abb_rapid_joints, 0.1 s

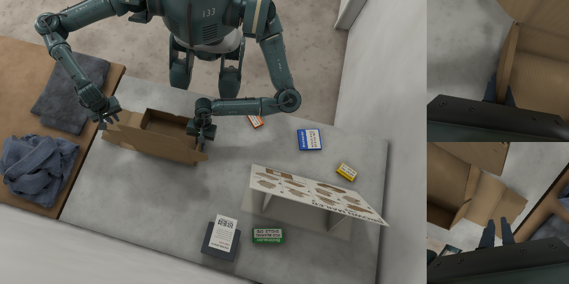R joints 84 57 -90 106 87 -87 10, 443 -263 913, -1 1 -100, 62 -78 -2, 14. L joints 59 32 -82 111 40 -84 75, 454 84 822, 39 -2 -92, -5 -100 0, 9. Torso joints 382. Base. Camera 807 235 1951, -32 -9 -94, -21 98 -2
T_ROB_R: MoveAbsJ [84.5,57.1,-89.5,105.9,87.0,-86.7,10.4], vmax, fine, tool0;
T_ROB_R: g_MoveTo 14.4;
T_ROB_L: MoveAbsJ [58.7,32.0,-81.6,110.6,40.4,-84.3,74.5], vmax, fine, tool0;
T_ROB_L: g_MoveTo 9.5;
Set_torso [381.7];
Set_base [0.0,0.0,0.0];

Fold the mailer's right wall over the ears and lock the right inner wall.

T_ROB_R: MoveAbsJ [82.0,62.0,-88.8,104.0,86.5,-84.8,23.2], vmax, fine, tool0;
T_ROB_L: MoveAbsJ [58.4,32.1,-82.0,110.8,39.1,-83.8,75.1], vmax, fine, tool0;
T_ROB_L: g_MoveTo 8.2;
Set_base [0.0,0.1,0.0];
